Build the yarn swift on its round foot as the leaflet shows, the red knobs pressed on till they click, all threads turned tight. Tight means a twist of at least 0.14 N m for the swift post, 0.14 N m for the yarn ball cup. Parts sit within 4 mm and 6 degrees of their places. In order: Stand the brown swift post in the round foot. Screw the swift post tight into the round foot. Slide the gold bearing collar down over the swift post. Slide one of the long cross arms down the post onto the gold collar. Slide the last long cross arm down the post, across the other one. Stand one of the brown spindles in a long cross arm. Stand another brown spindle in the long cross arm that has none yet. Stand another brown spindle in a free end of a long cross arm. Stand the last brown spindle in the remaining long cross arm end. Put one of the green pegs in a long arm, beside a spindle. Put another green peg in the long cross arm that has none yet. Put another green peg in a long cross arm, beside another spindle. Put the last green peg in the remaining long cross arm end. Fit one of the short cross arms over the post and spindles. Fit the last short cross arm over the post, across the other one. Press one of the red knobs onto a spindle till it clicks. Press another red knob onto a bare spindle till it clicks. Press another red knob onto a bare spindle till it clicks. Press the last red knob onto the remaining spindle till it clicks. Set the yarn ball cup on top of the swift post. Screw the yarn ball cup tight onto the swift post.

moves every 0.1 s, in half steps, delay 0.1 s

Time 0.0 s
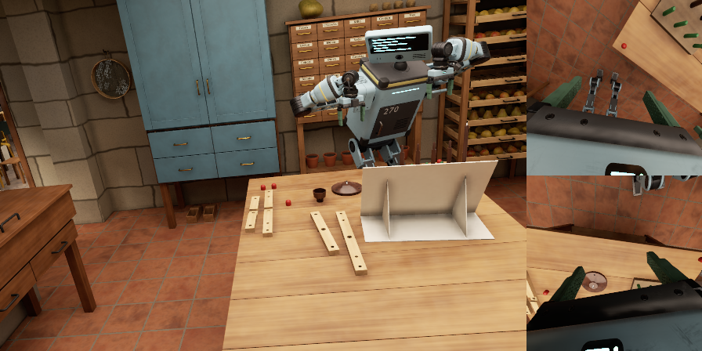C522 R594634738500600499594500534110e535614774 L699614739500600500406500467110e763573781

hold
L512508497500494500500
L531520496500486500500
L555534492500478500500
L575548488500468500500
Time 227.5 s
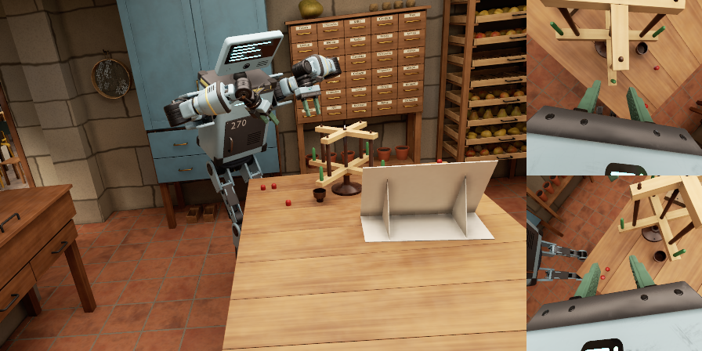C522 R497608679546577545570500429053e399586670 L543614710514593465416493447048e579573793

L417582486513466534500
L414582487515466535500
L414582487515466535500e481542450
L414582484515464535500e478546451
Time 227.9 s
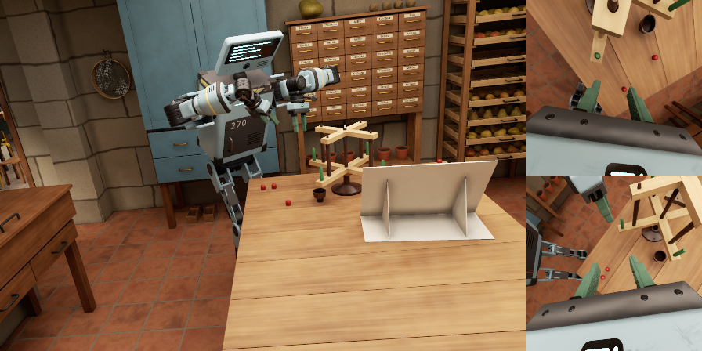C522 R497608679546577545570500429053e399586670 L525632707497597478436481426048e576581781

L414582484517464536500e477554452
L414584484517466536500
L414582484518466534500
L416582484519466532500
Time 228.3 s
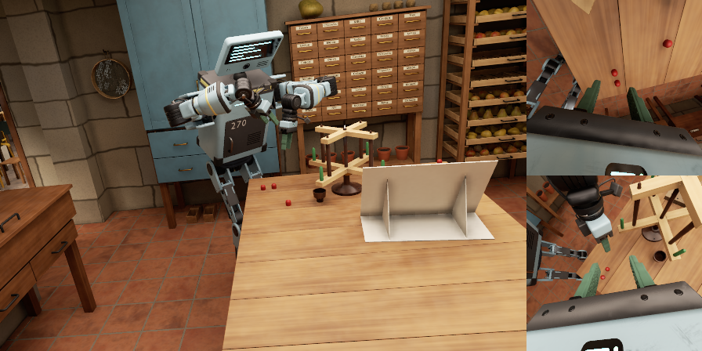C522 R497608679546577545570500429053e399586670 L506650704476596487463479409048e571592771

L418580485519466532500
L418580485519464532500
L418580485519466532500
L423576485518468530500
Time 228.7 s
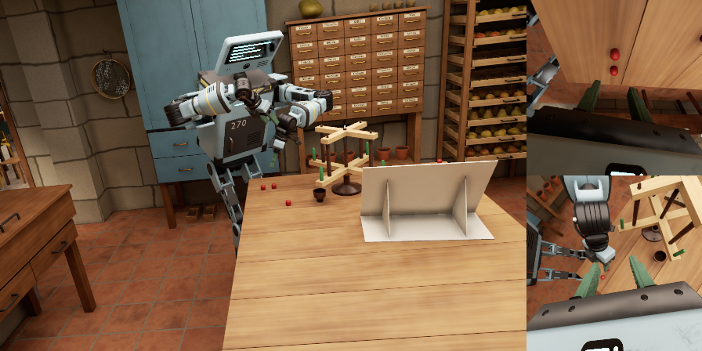C522 R497608679546577545570500429053e399586670 L488668700456590492493488401048e564608763

L437560488516474523500
L455542491512482518500
L477522494505490511500
hold
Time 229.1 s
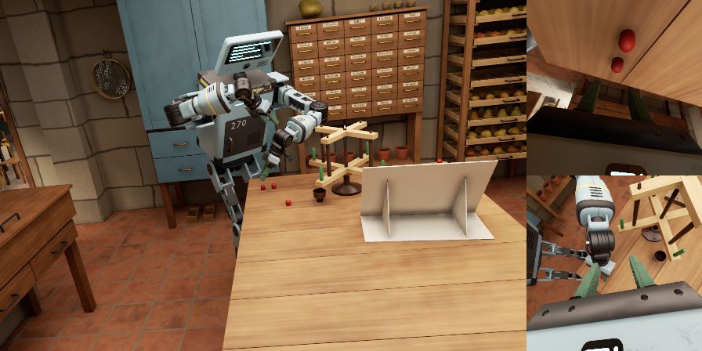C522 R497608679546577545570500429053e399586670 L475680698443582494511500401048e556622760

hold
hold
L502522501
L505544503e496514502
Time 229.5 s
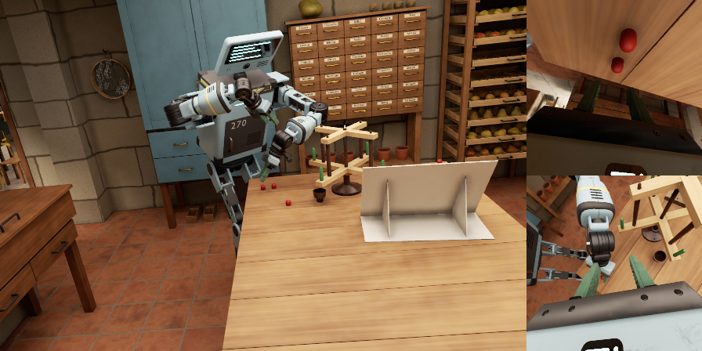C522 R497608679546577545570500429053e399586670 L475680698443582493512500401048e556623760

L502554504501500498500e492520502
L502548501499500497460
L500532500500500500460
L500510500500500500460
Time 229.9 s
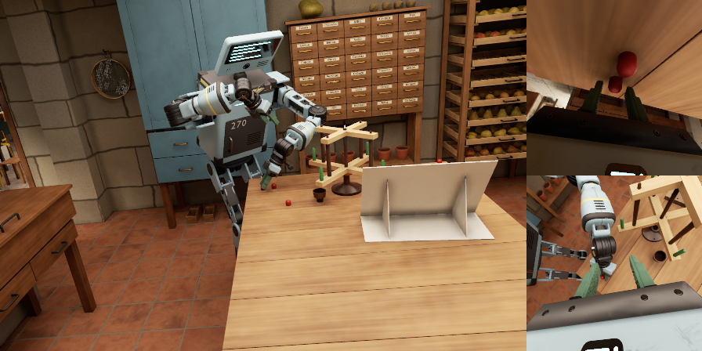C522 R497608679546577545570500429053e399586670 L475691699444582493512500401033e554627761

hold
R499504502500500500497 L500496500
R497524508493494503500 L500480500
R495548514487488505500 L505460503
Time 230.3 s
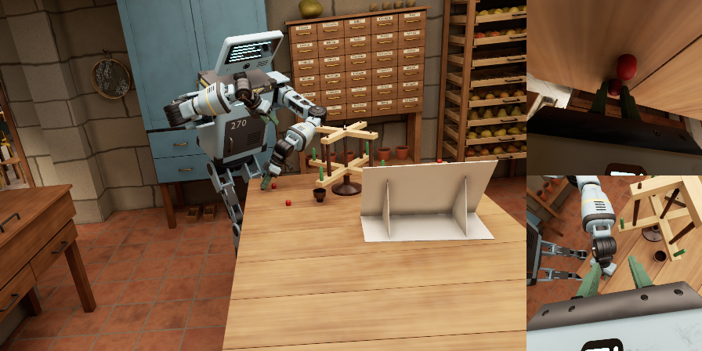C522 R497609679546577545570499429050e399586670 L475690699444582493512500401022e554628761

R492578522479482510500 L526442515498494499500
R489600526472478512500 L550432530499490497500
R490610529471474514500e514514497 L566428538498488496500
R488614531470474516500e518512498 L574430544499488494500
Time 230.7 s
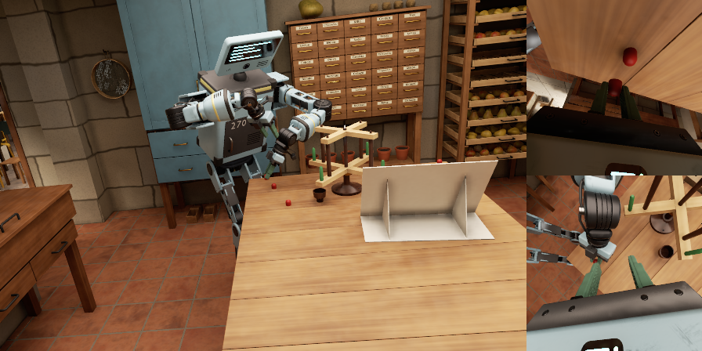C522 R495627684534587536580493440050e400589670 L483678703446583489517499401022e562620765

R488614531470474516500e528518498 L584438548499486494500
R488612528473472515500e533520498 L588448551499486494500
R487612530474472516500 L595460553498486496500
R487610530473472518500 L597468550499486497500
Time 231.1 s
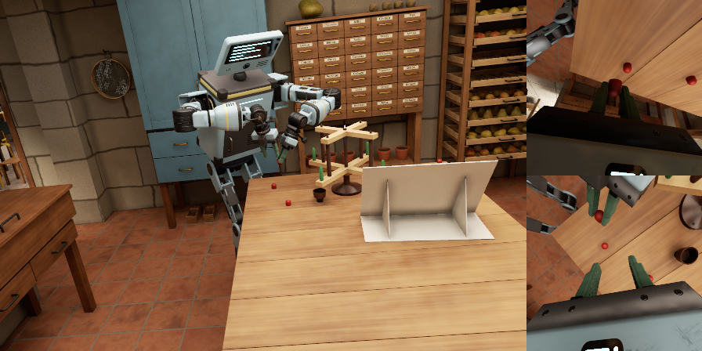C522 R492652691518596522591492460050e406593669 L501665713451585482527496404022e577610780

R487612530473472518500 L602476549501484498500
R489600526475474515500e554524506 L605480546500480500500e539480602
R490580522480478511500 L606486539499478502500
R491558516484484509500 L608490533499478504500
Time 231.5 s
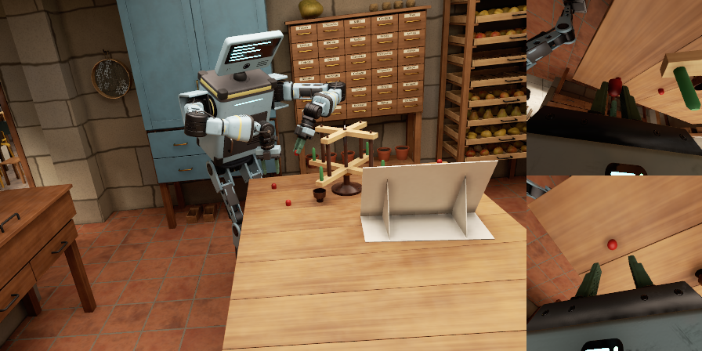C522 R490675697503600505598498480050e416599670 L524660723454585475541495409022e587606801

R497530508492492504500 L608492523503476507500
L603492516503476509500
L584494509502480508500
R498500499500500500500 L560496505501486506500
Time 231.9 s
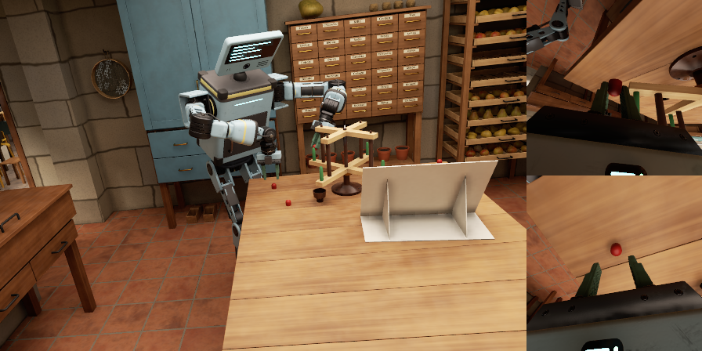C522 R489680699500600500599500486050e421602671 L547658728454583468556499417022e590605820

L530498502
R500500500 L510500500500498500500
hold
hold
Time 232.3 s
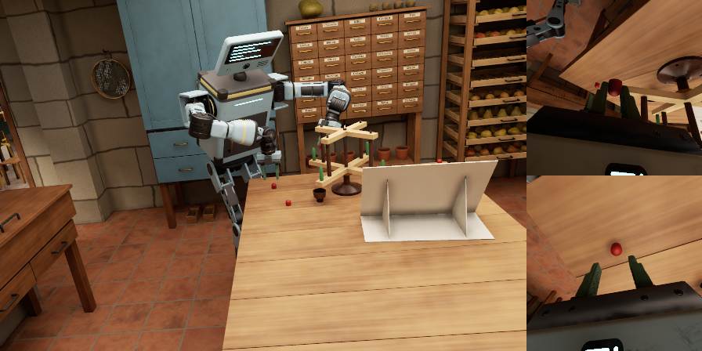C522 R489680699500600500599500486050e421602671 L553657728455582466560500420022e590606824

R505512506 L498484499
R509526511 L498468499e501482498
R509538511503500499500 L500452500e502476501
R507542507 L500442500e501476503
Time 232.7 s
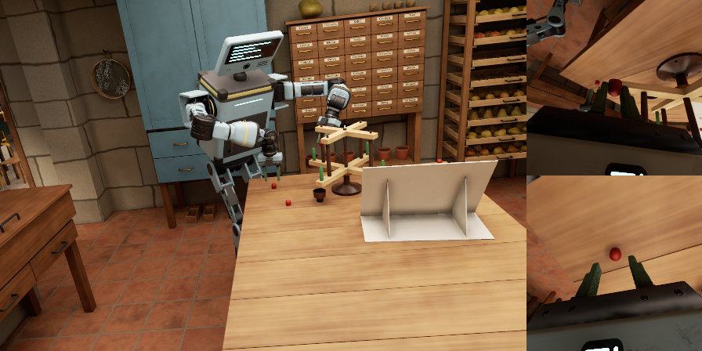C522 R490684701500600500599500486050e423603671 L552653728455582466560500420022e590604823

R503538502 L500446500
R502532501498500499460 L500460500
R499522502500500500460 L500480500
R500506500500500500460
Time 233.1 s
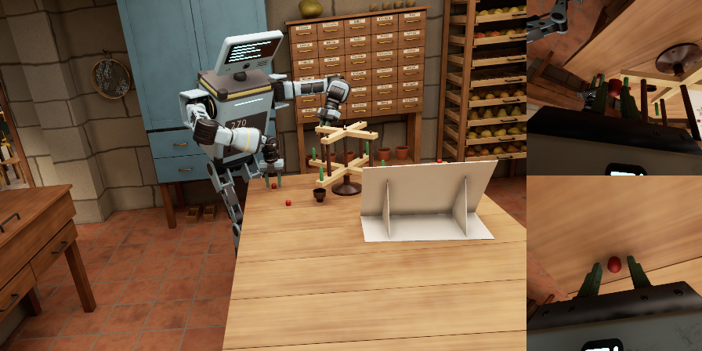C522 R491692701501600501599500486038e425608672 L552643728455582466560500420022e590600824

R500500500500500500469
hold
hold
R500496500
R501480498
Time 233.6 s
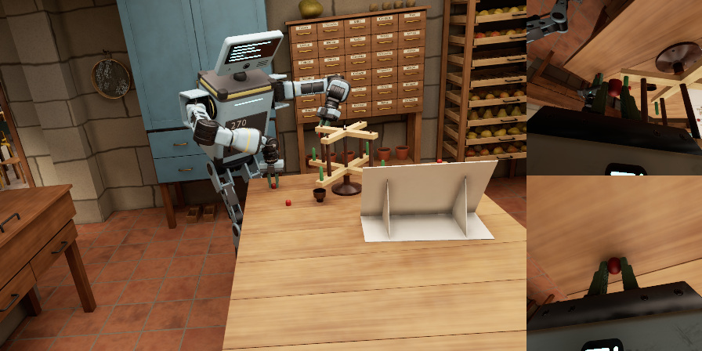C522 R491692701501600501599500486022e425609672 L552642728455582466560500420022e590600824

R501458496500502500500
R501430488500510500500e487456494
R502408480500518500500e485442494
R505392472500524500500e479440495
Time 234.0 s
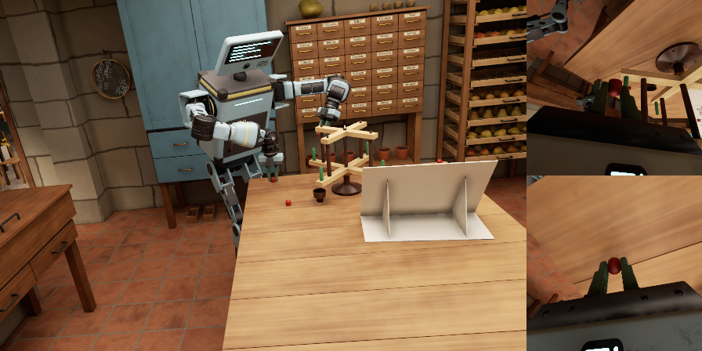C522 R491681699501600501598499481022e423604671 L552642728455582466560500420022e590600824

R504388469500526500500e480442498
R504386466500526500500e480442501
R505386465500526500500e485444504
R506388463502526501500e488446506
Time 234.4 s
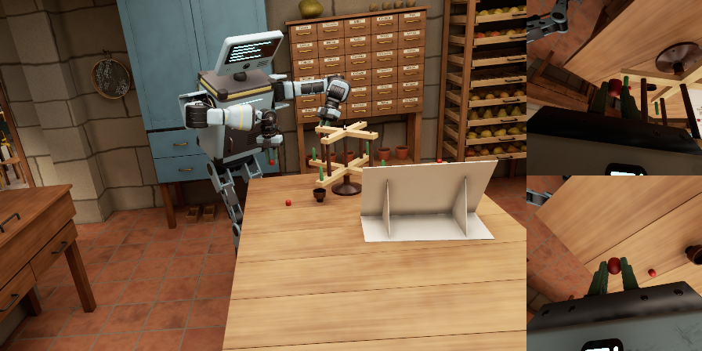C522 R492656692501600501593499462022e419591671 L552642728455582466560500420022e590600824

R505388462502524501500e492448509
R503388461500524500500e493452510
R503388461498526499500e496450512
R502394462500526500500e497452515
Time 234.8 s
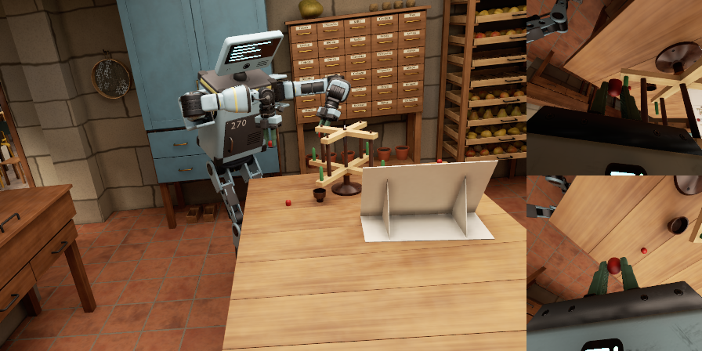C522 R493631684501600501584499446022e416579673 L552642728455582466560500420022e590600824

R504398466500524500500e507452517
R502422472500518500500
R504440481498512499500 L500496500
R501472488
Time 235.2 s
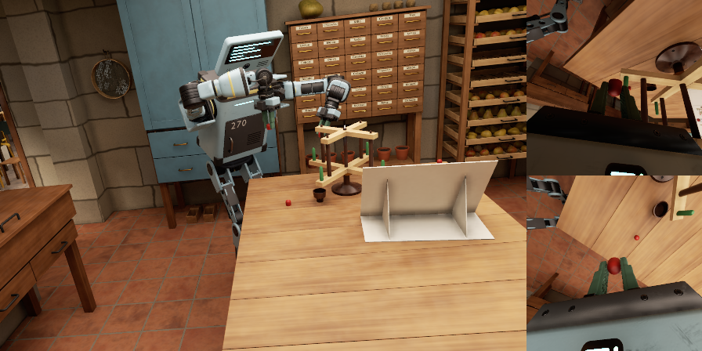C522 R493612677502600501574499433022e417570676 L552642728455582466560500420022e590600824

R501492496500502500500
R500500500
hold
hold
B502503500
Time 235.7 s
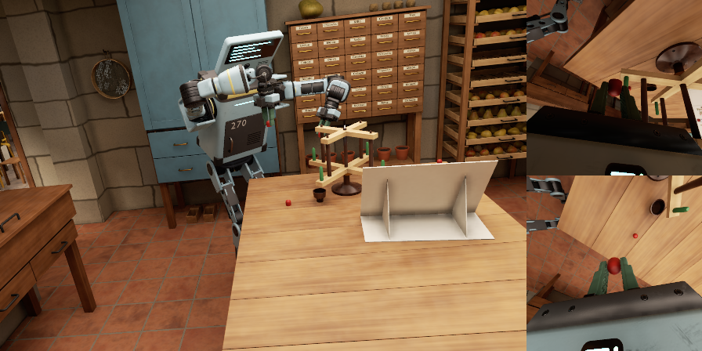C522 R494609676502600501573499432022e417568676 L552642728455582466560500420022e590600824

B506509500
B511515500
B516520500
B520525500
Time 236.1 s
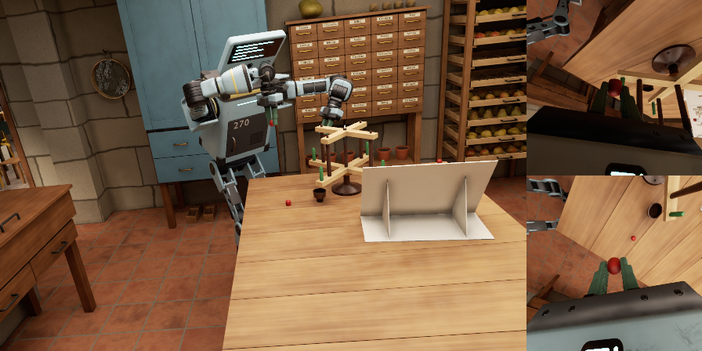C522 R499609676502600501573499432022e421568676 L558642728455582466560500420022e595600824

B522529499
B524532499
B526534499
B527535500
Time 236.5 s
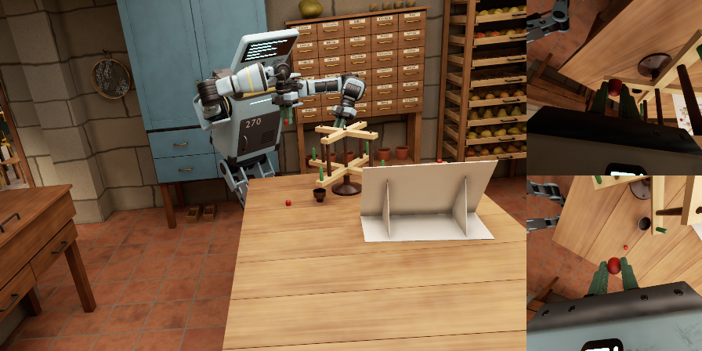C522 R515609675502600501573499432022e436568676 L574642727455582466560500420022e610600823

B527535500
B525534500
B523532499
B521528499
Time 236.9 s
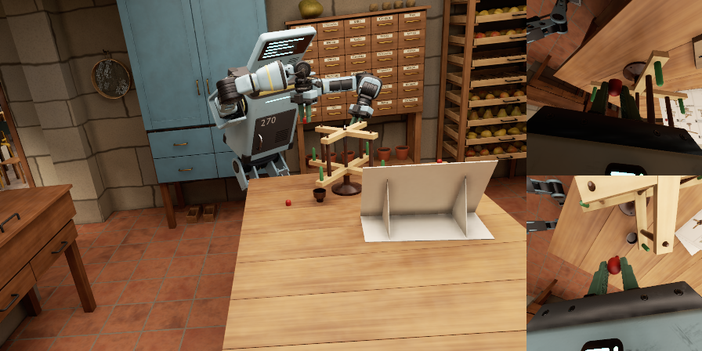C522 R535610674501600501573500432022e456568675 L593643726455582466560500420022e629600822

B519524500
B515520500
B511515500
B507508500
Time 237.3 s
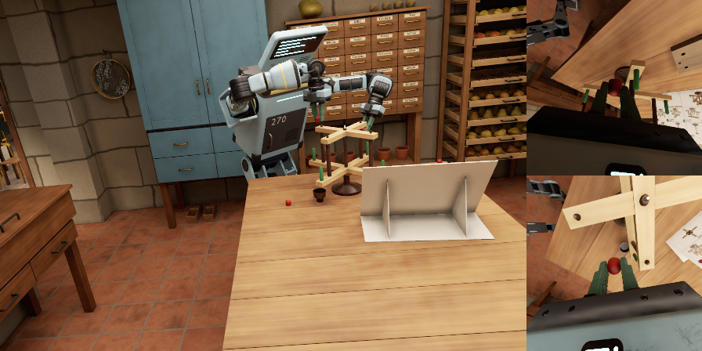C522 R547610673501600501573500431022e469568674 L606643725454582466560500420022e643600821

hold
hold
hold
hold
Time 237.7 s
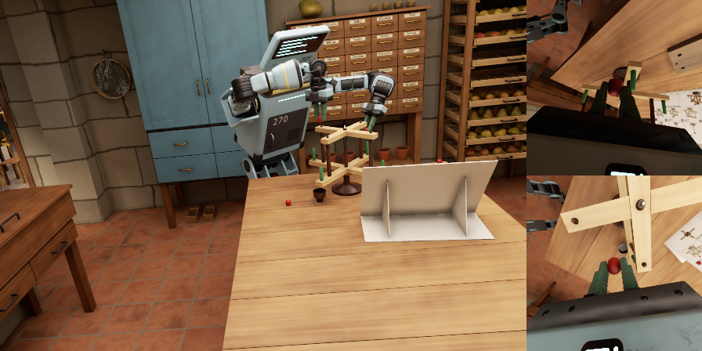C522 R548610673502600501573499431022e472568674 L607642725455582466560500420022e646600821

hold
hold
hold
R501504523500490500500 L504492476498496499500
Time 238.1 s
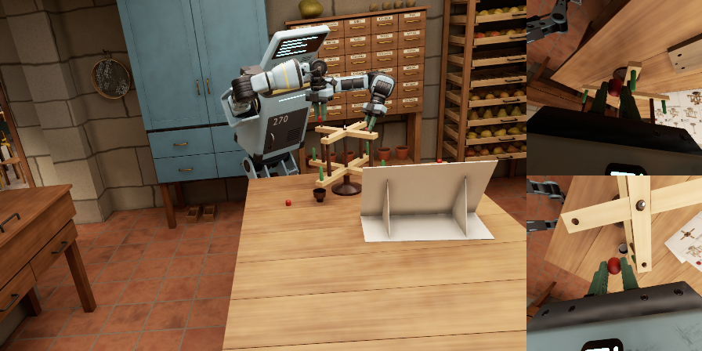C522 R548610673501600501573499431022e472568674 L607642725455582466560500420022e646600821

R505510549500478500500 L510484446499492497500
R508518573499466502500 L517474415498490496500
R507522585501460503500 L520466393496486495500
R506518579501466503500 L517460383496482495500
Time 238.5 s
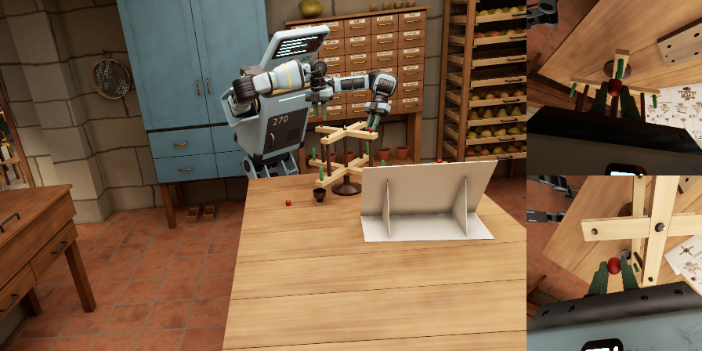C522 R549612685501600500585499447022e473569674 L610638712458583463564498423022e645599811

R504512561502474501500 L508458382496480495500e473470401
R502506533500486500500 L495456383498478496500e464464400
L480454384499476497500e454464398
L465452389502474501500e444464401
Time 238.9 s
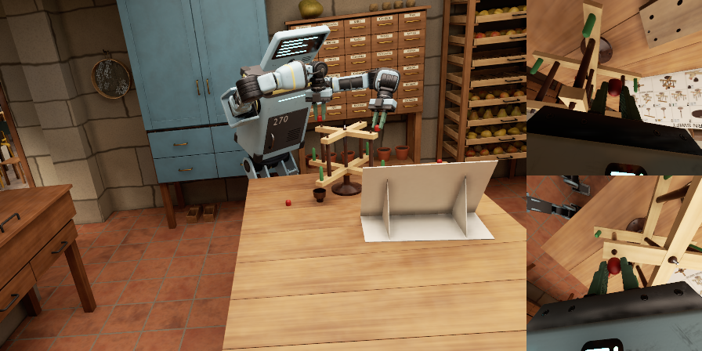C522 R550614696500600500592500461022e477569675 L610629686466583456575495434022e639593790

L454452393501472503500
R500502500 L449452397499470504500
L447452403498470506500
L454460422498474506500
